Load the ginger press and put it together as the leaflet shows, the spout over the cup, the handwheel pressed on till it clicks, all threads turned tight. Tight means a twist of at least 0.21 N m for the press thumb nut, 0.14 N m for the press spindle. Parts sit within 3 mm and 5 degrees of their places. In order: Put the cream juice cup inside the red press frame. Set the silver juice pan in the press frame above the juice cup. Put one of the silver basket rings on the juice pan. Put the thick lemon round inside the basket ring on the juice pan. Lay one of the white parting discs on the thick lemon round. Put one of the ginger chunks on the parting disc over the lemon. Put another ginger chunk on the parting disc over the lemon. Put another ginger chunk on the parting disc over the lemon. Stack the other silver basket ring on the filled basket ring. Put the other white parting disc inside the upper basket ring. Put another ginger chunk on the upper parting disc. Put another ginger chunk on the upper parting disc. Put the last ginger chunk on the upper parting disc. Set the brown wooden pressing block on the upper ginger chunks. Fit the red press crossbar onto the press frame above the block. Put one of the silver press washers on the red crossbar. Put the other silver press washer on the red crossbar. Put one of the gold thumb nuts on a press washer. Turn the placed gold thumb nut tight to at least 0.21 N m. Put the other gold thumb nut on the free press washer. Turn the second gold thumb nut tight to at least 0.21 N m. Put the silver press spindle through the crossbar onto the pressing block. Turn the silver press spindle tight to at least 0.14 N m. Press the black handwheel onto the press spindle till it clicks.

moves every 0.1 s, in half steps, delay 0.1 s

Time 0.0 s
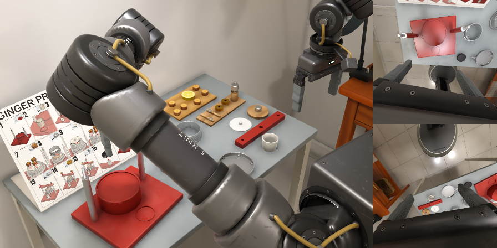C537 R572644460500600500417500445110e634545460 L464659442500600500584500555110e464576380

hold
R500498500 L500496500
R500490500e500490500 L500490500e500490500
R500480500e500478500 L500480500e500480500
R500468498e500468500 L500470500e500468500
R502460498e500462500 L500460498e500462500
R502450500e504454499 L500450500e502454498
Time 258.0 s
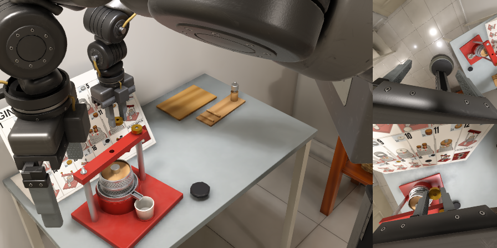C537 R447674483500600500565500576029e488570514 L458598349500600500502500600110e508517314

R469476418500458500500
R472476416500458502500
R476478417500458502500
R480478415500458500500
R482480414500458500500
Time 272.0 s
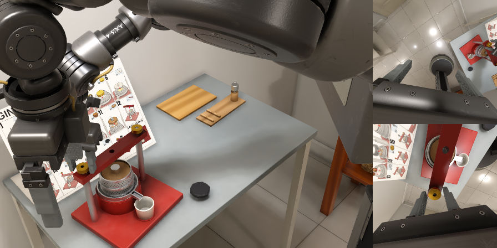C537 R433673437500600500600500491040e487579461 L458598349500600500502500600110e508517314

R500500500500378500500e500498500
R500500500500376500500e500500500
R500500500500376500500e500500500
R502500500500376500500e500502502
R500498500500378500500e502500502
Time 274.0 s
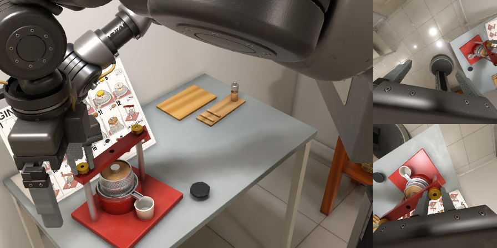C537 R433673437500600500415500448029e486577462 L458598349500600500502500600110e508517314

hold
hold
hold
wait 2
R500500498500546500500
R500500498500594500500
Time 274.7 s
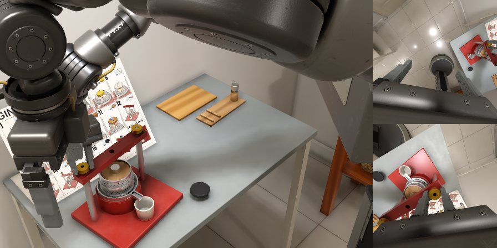C537 R433673437500600500415500447029e486576462 L457598349500600500502500600110e508517314

R500500498500622500500
R500500500500624500500
R500500500500624500500
R500500500500622500500
R500500500500624500500e506514491
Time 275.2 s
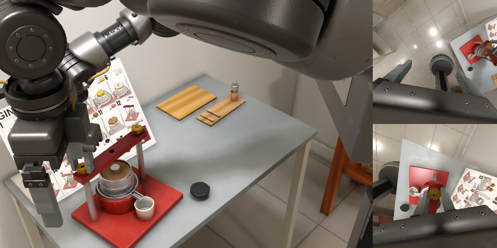C537 R433673437500600500406500535029e488582460 L458598349500600500502500600110e508517314

R500500500500622500500e500502500
R500500500500624500500e499498504
R500500500500624500500e502500500
R500500500500624500500e502500502
R500500500500624500500e500500502
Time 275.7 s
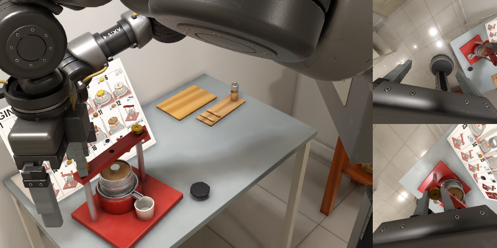C537 R433673437500600500483500599029e488584458 L458598349500600500502500600110e508517314

R500500500500624500500e500502500
R500500500500622500500e500502498
R500500500500624500500e501502496
R500500500500624500500e500500498
R500500500500624500500e500500500
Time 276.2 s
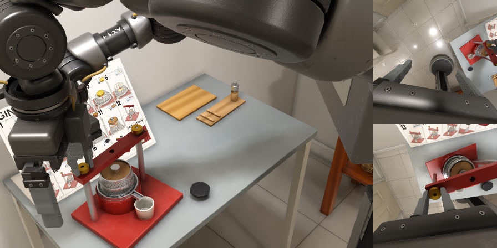C537 R433673437500600500576500564029e488584458 L458598349500600500502500600110e508517314

R500500500500624500500e500498502
R502500500500624500500e498502500
R502500500500624500500e500504498
R502500500500624500500e500502500
R502500500500624500500e500500498
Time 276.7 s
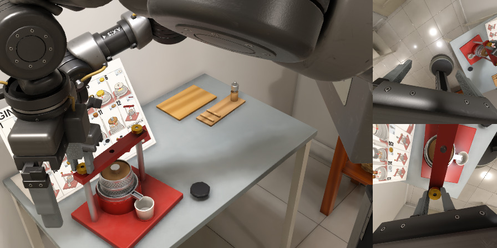C537 R433673437500600500594500466029e488585458 L457599349500600500502500600110e508517314

R502500500500624500500e498500498
R502500500500624500500e500502498
R502500500500624500500e500502498
R502500500500618500511e501502496
R502500500500590500500e504506490
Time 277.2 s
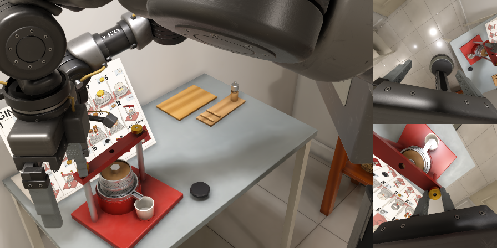C537 R433673437500600500517500401029e488585458 L457598349500600500502500600110e508517314

R502500500500558500500e502506490
R502500500500530500500
hold
hold
hold
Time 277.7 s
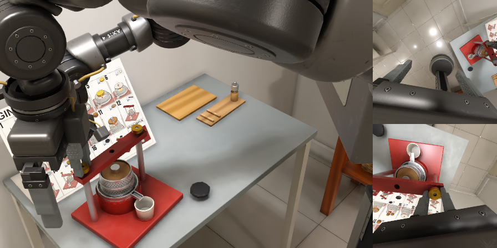C537 R433673437500600500470500405029e489586456 L457598349500600500502500600110e508517314

hold
R500500500
hold
hold
hold
R500500500500454500500
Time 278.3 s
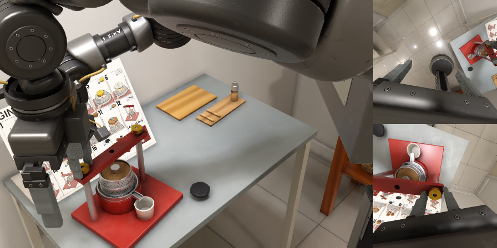C537 R434673437500600500471500404040e489586456 L458598349500600500502500600110e508517314

R500500500500406500500
R500498502500378500500e487472528
R500498500500376500500
R502500502500380500500
R502500500500378500500
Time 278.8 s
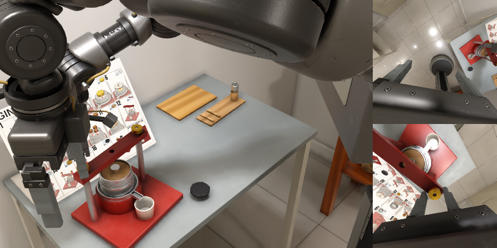C537 R433673437500600500540500408040e487582460 L458598349500600500502500600110e508517314

R500498500500378500500e497492504
R500500500500378500500
R500500500500378500500e500506498
R500500500500378500500
R500500500500376500500e500504498
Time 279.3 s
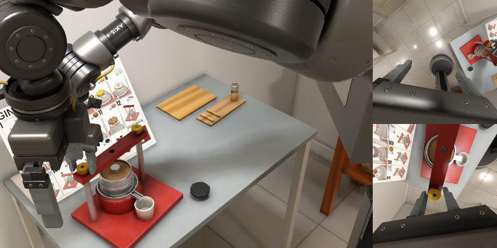C537 R434673437500600500599500488040e486579462 L458598349500600500502500600110e508517314

R500500500500376500500e500502498
R500500500500378500500e500504498
R500500500500378500500e502498500
R502498500500376500500e500500500
R502498500500376500500e500500500
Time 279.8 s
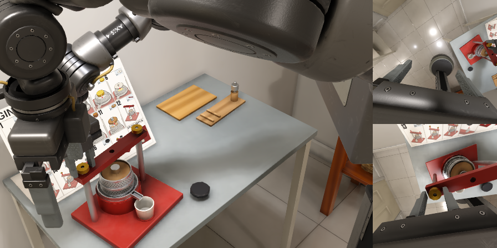C537 R433674437500600500560500580040e487579462 L458598349500600500502500600110e508517314

R500500500500376500500e502500500
R500500500500380500500e502502500
R500500500500398500500e502502500
R500500500500422500500
R500500500500454500500
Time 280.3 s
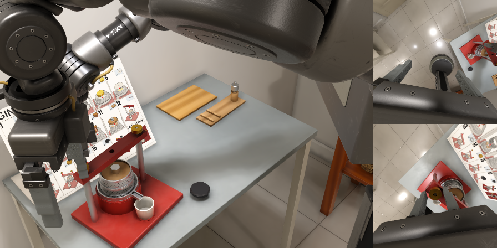C537 R433673437500600500465500594040e487579462 L458598349500600500502500600110e508517314

hold
hold
R500500502500500502478
hold
hold
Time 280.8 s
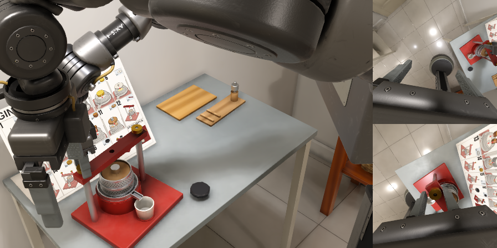C537 R433674437500600500447500585040e486578462 L458598349500600500502500600110e508517314

hold
hold
hold
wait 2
R500500500500548500500e504520490
R500500500500594500500
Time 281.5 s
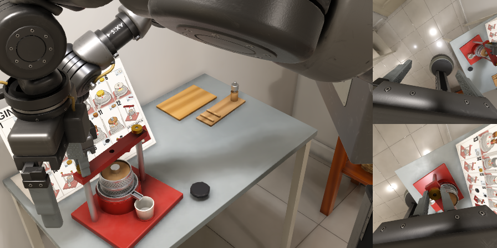C537 R433674437499600500447500585029e486578462 L458598349500600500502500600110e508517314

R500500500500620500500
R500500500500624500500
R500500500500624500500e507516481
R500500500500622500500e505502497
R500500500500622500500e500498500
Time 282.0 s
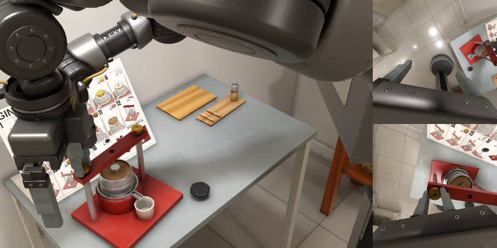C537 R433674437500600500535500594028e488585458 L458598349500600500502500600110e508517314

R500500500500624500500e501500496
R500500500500624500500e502500498
R502500500500624500500
R502500500500624500500e500502500
R502500500500624500500e499500504
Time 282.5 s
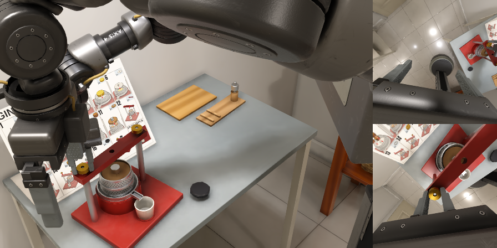C537 R433674437500600500598500517028e489585457 L458598349500600500502500600110e508517314

R502500500500622500500e497494508
R502500500500624500500e500500502
R502500500500624500500e500502500
R502500500500624500500e500502500
R502500500500624500500e498502498
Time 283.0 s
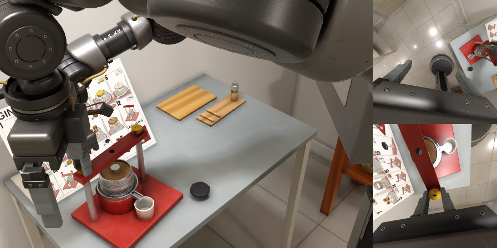C537 R433674437500600500564500423028e488585458 L457599349500600500502500600110e508517314

R502500500500620500500e501504496
R500500500500608500500e504508489
R502500500500590500512
R502500500500556500500e502506490
hold
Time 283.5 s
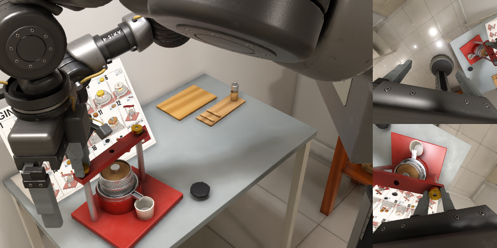C537 R433674437500600500475500403028e489586456 L458598349500600500502500600110e508517314

R500498500500504500500
hold
hold
hold
R498500500500454500500
R498500500500408500500
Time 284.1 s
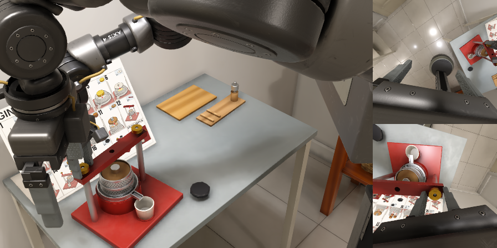C537 R434674437500600500465500406040e489586456 L458598349500600500502500600110e508517314

R500500502500380500500
R502500502500376500500
R502500500500378500500
R500498500500378500500
R500498500500378500500e497488506
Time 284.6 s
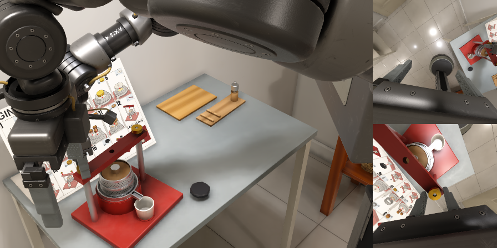C537 R433674437500600500553500415040e487581460 L458598349500600500502500600110e508517314

R500500500500376500500e501498504
R500500500500376500500e502502502
R502500500500378500500e498500502
R500500500500378500500e500500500
R500500500500378500500e500500500
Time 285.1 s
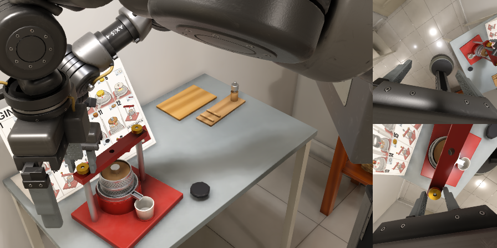C537 R433674437500600500600500503040e487579461 L458598349500600500502500600110e508517314

R500500500500376500500e502500502
R502500500500376500500e499502504
R500500500500378500500e500500502
R500500500500378500500e500500500
R500498500500376500500e500498500
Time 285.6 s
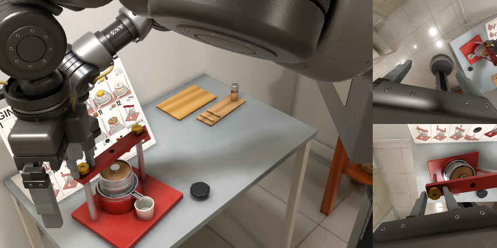C537 R434674437500600500548500588040e487580462 L458598349500600500502500600110e508517314

R500498500500378500500e500500500
R500500500500376500500e502500502
R500500500500384500478e500500502
R500500500500416500500
R500500500500458500500
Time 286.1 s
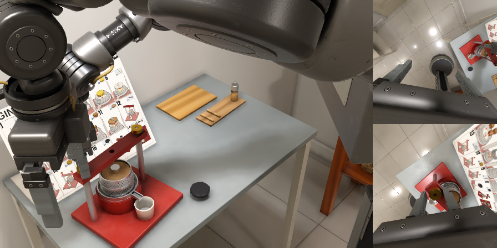C537 R433674437500600500449500586040e487579462 L458598349500600500502500600110e508517314

R502500500500486500500
hold
hold
hold
hold
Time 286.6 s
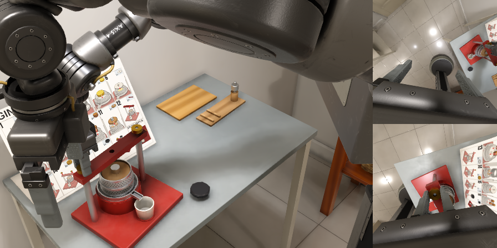C537 R433674437500600500434500575027e486579462 L457598349500600500502500600110e508517314

hold
R500500500500546500500
R500500500500592500500
R500500500500620500500
R500500500500624500500
R502500500500624500500e507518485
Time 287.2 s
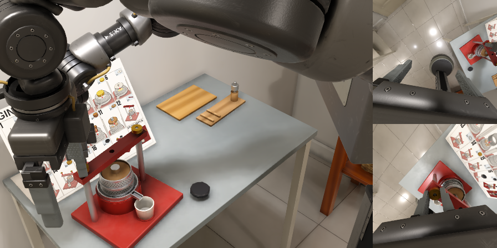C537 R433674437500600500487500599027e487582460 L458598349500600500502500600110e508517314

R502500500500622500500e503508492
R502500500500622500500e502504498
R502500500500624500500e500500500
R502500500500624500500e500500498
R502500500500624500500e500502498
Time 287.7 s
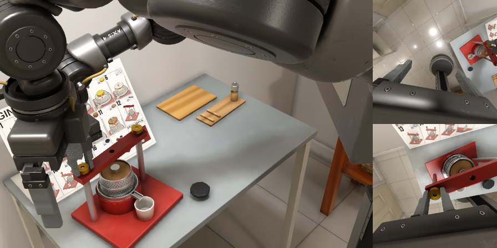C537 R433674437500600500579500561027e488585458 L457598349500600500502500600110e508517314

R502500500500624500500e500502498
R502500500500624500500e500500502
R502500500500622500500e498498502
R500500500500624500500e500500498
R500500500500624500500e500500498
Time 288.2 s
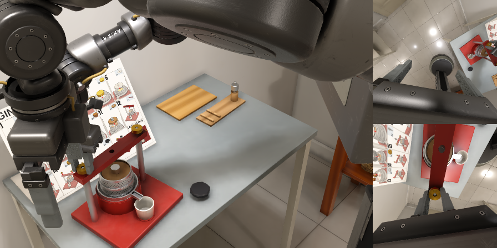C537 R433674437500600500593500462027e488585458 L457598349500600500502500600110e508517314

R500500500500624500500e500502498
R500500500500624500500e500502498
R500500500500624500500e500502498
R500500500500622500500e500500500
R500500500500616500513
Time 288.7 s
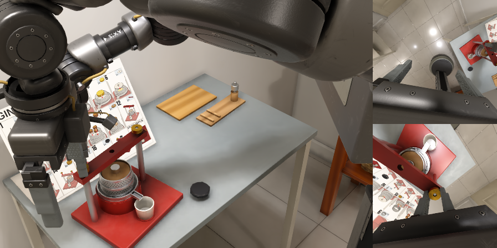C537 R433674437500600500514500401027e489585458 L458598349500600500502500600110e508517314

R500500500500584500500
R502500500500544500500
R502500500500516500500
hold
hold
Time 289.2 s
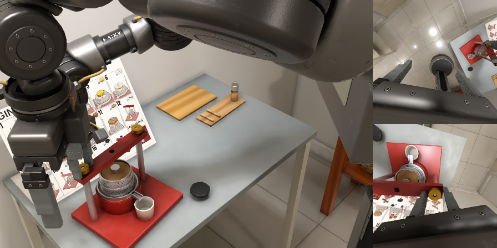C537 R434674437500600500464500407040e489587455 L458598349500600500502500600110e508517314

hold
hold
R500500500500454500500e493490515
R500500500500406500500
R500498502500380500500
R500498502500378500500e488470522
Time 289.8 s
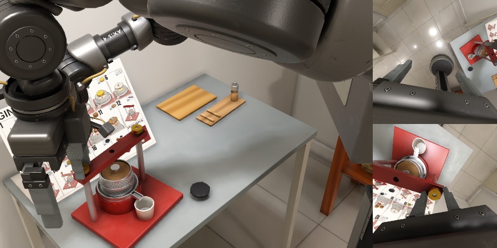C537 R433674437500600500503500400040e488585458 L458598349500600500502500600110e508517314

R502500502500378500500
R502500500500378500500
R502500498500378500500e497490504
R500498500500378500500e500502498
R500500500500376500500e500506498
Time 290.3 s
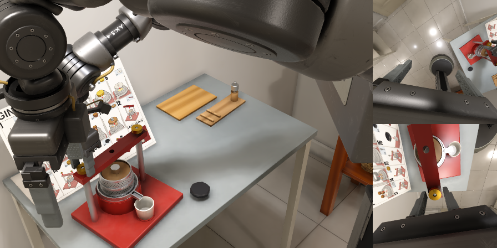C537 R434674437500600500588500452040e487579462 L458598349500600500502500600110e508517314

R500500500500376500500e500500500
R500500500500378500500e502500500
R500500500500378500500e500498498
R500500500500376500500e500500498
R500500500500376500500e502500500
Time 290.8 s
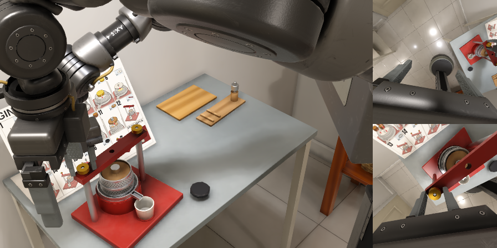C537 R434674437500600500586500551040e487579461 L458598349500600500502500600110e508517314

R500498500500376502500e497500506
R500500500500376500500e502502502
R502500500500378500500e500502502
R500500500500376500500e500500500
R500498500500378500500e500496500
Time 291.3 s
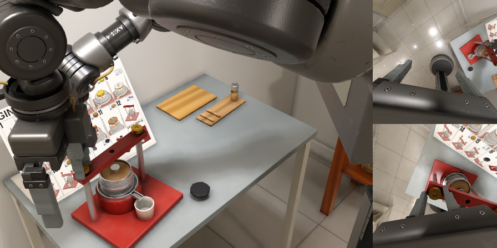C537 R434674437500600500498500600040e487580461 L458598349500600500502500600110e508517314

R500500500500378500500e502500500
R500500500500382500500e500500500
R500500500500394500500e500500500
R502500500500430500500
hold
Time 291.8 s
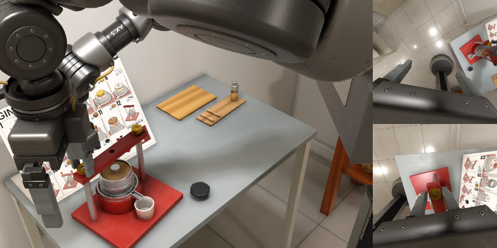C537 R433674437500600500417500556040e487579462 L458598349500600500502500600110e508517314

R500500502500494500500
R498500502500500500478
R500500500
hold
hold
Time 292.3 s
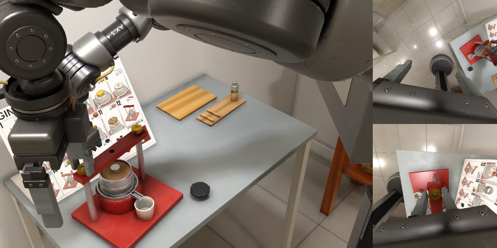C537 R433674437500600500413500550030e487579462 L458598349500600500502500600110e508517314

hold
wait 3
R500498500500542500500
R500498500500584500500
R500498500500608500500e509528483
R500498500500610500500
